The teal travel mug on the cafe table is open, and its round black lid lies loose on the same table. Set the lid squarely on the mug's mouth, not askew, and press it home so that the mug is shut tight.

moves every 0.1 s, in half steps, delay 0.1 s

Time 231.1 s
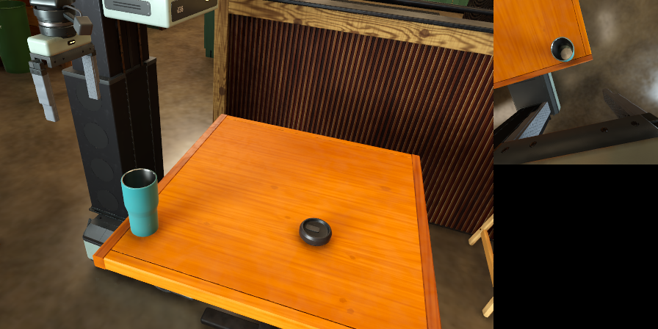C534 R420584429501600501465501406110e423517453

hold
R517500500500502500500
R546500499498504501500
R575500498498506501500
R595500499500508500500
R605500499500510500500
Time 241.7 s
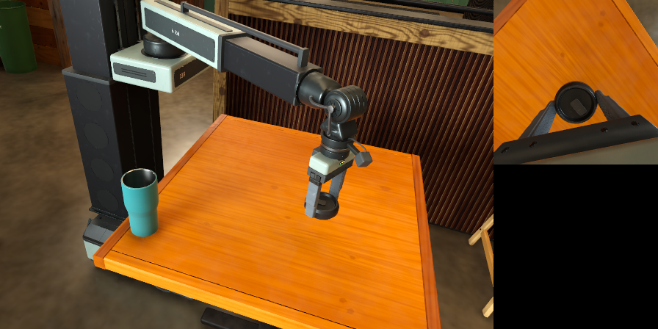C534 R558635422500600500428500430080e542569441

R500440500e500454500
R500440500e501454502
R500442500e500454500
R500442500e500454500
R500448500e500454500
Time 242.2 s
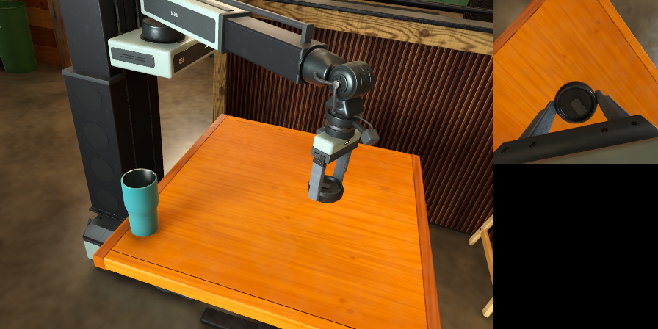C534 R558621422500600500428500430080e542554441

R500460500e500460500
R500476500e500476500
hold
hold
hold
hold
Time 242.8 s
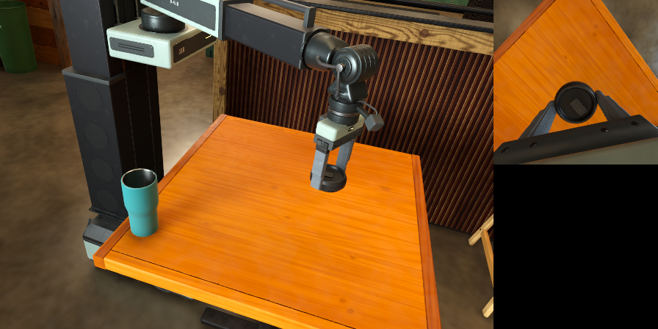C534 R558616422500600500428500430080e543548441

R468500500
R436500499
R406498499
R393498498
R384500497
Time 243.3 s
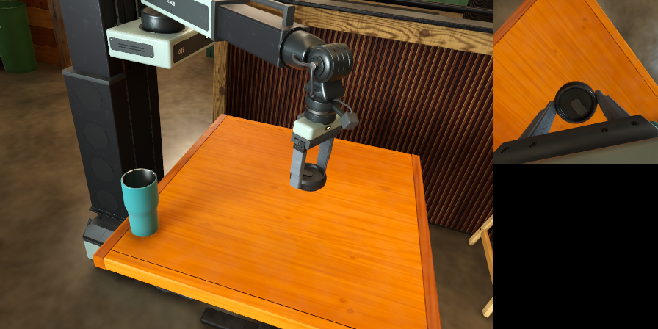C534 R544615422501600500428501430080e532548441

R384500497
R384500497
R386498498
R386498498
R383500498500500503500
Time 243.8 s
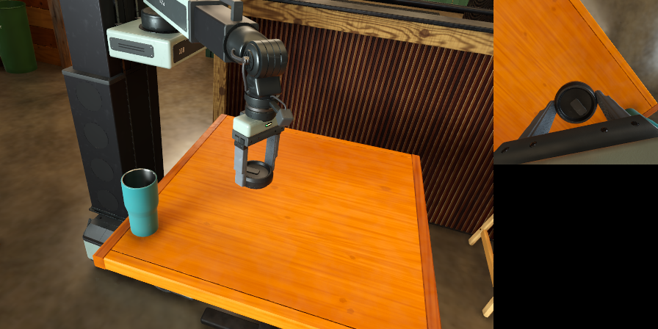C534 R511615421501600500428501430080e499548443

R383500498
R386500498
R387500497
R390500498
R410500498
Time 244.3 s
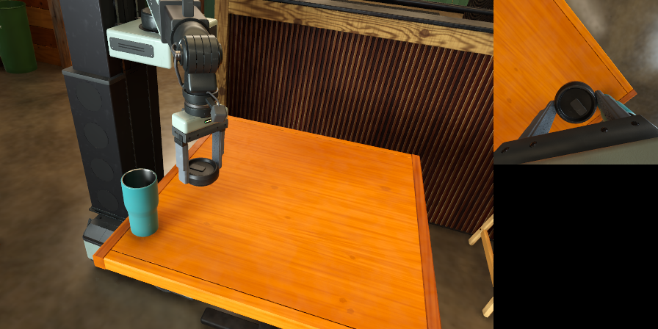C534 R481616420501600500429501430080e473548444

R438500500
R467500499
R484500499
hold
hold
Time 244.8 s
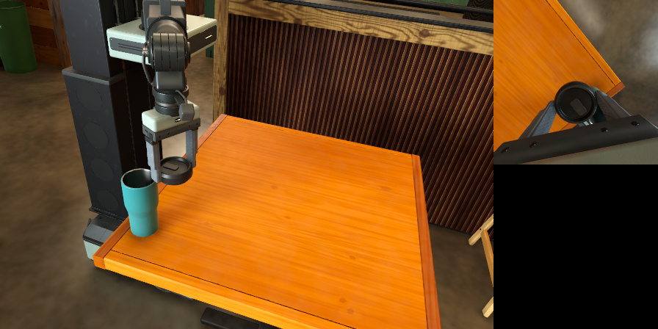C534 R471615420500600500428500430080e466548444

hold
R455500503
R413500506
R401498507
R423500506
R454500504
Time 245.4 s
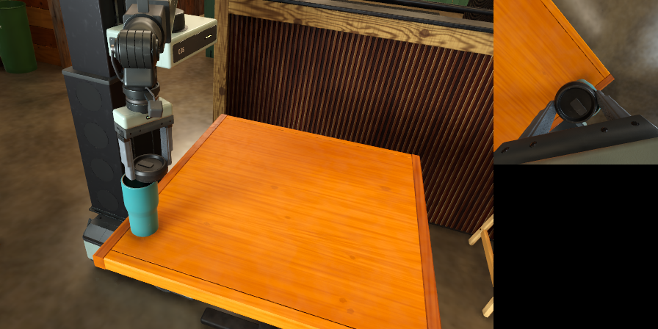C534 R456615421501600500428501430080e454548445

R477500502
hold
hold
hold
R500502500
R500514500e502514499
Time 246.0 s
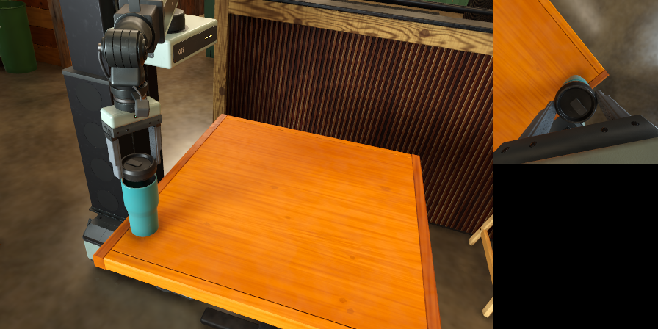C534 R451616421500600500428500430080e449549446

R500524500e502526499
R500526500e502526499
hold
hold
hold
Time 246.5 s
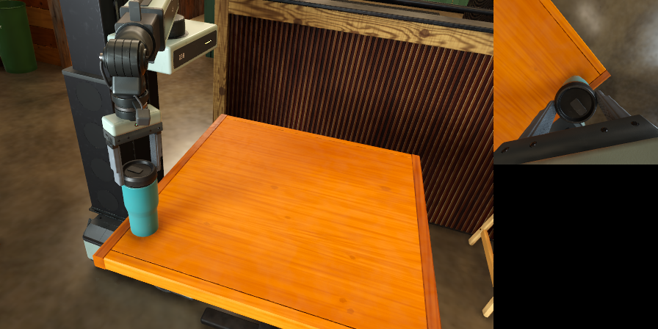C534 R451620421500600500428500430080e449553446

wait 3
R500502500
R500506500
R500508500
R500508500
R500506500
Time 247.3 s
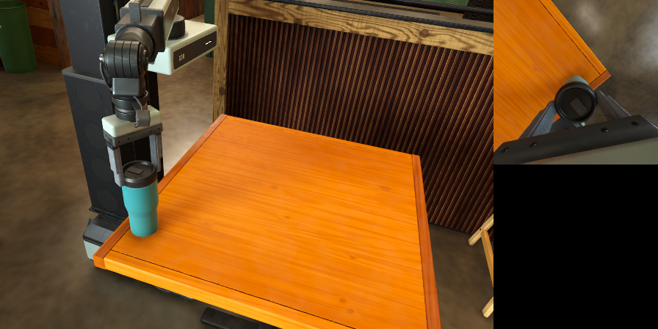C534 R451621421500600500428500430080e449554446

R500506500
R502508499
R500500497e500500500
hold
hold
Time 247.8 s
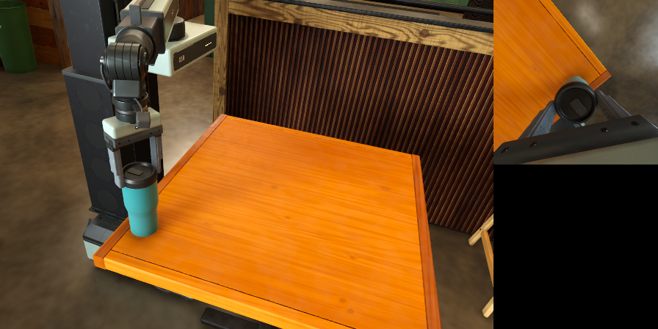C534 R451622421500600500428500430080e449555446

hold
R500500500
hold
hold
hold
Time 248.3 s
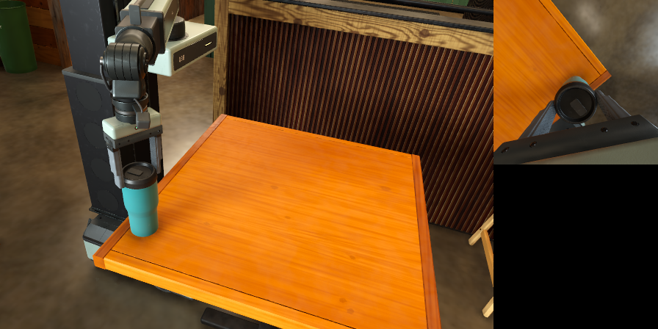C534 R451622421500600500428500430080e449555446

R500502500
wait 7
R500502497500500500521
hold
hold
hold
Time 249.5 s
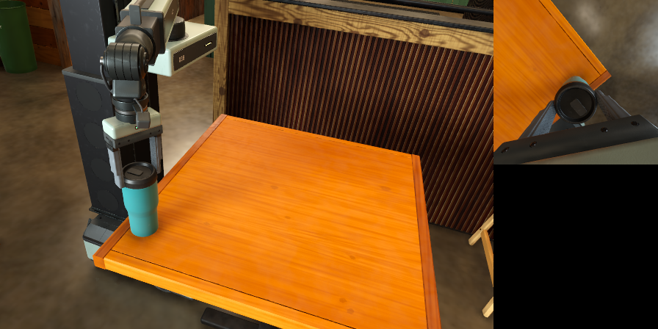C534 R451622421500600500428500430080e449555446

R500500500
hold
hold
hold
hold
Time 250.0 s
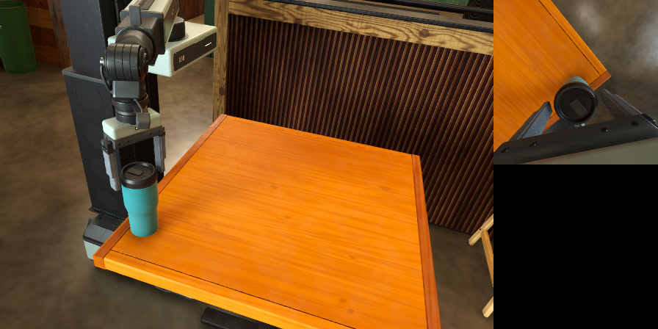C534 R451622421500600500428500430101e449555446

R500498500
R500488500e500488500
R500472500e500472500
R500456500e500460500
R500444500e500454500
R500440500e500454500
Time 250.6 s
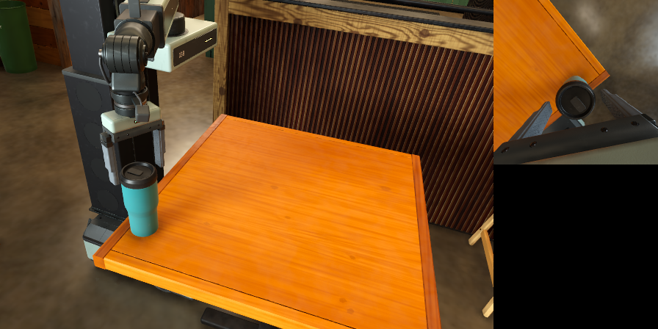C534 R451617421500600500428500430101e449550446

R500442500e500454500
R500440500e500454500
R500442500e500456500
R500448500e500454500
R500460500e500460497
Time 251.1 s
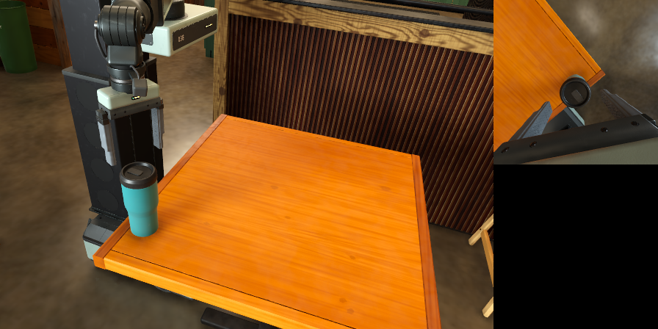C534 R451603421500600499428500430101e449535446

hold
hold
hold
hold
hold
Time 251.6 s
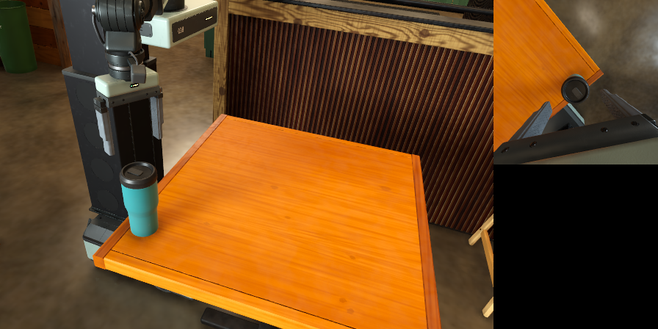C534 R451599421500600500428500430101e449532446

hold
hold
hold
hold
hold
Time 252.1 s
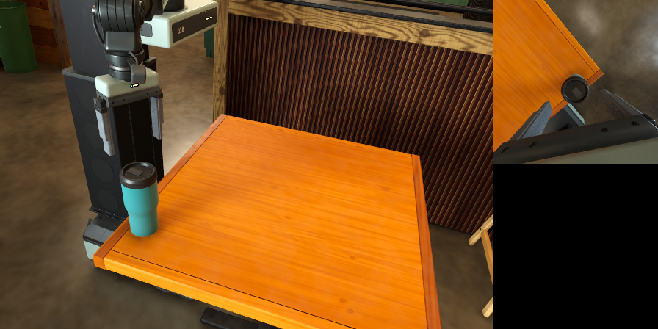C534 R451599421500600500428500430101e449532446

hold
hold
hold
hold
hold
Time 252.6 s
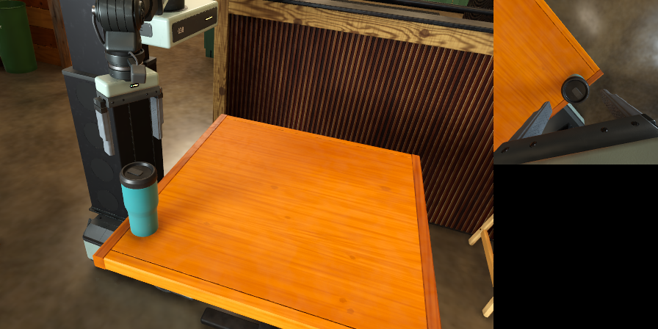C534 R451599421500600500428500430101e449532446

done
